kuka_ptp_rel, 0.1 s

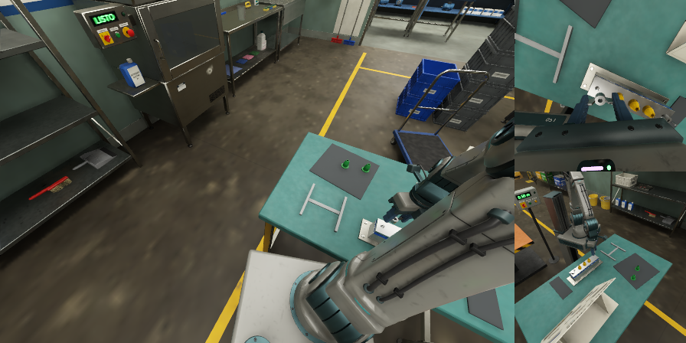R joints 44 8 3 132 -1 40 -50, 323 -226 139, 0 0 -100, 18 -98 0, 43. Torso joints 563. Base. Camera -2 164 688, 62 11 -78, 17 -98 0

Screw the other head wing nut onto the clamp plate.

PTP_REL {A1 -0.08, A2 -0.05, A3 0.04, A4 0.16, A5 -0.02, A6 -0.14, A7 0.14}
GRIP(31.6)
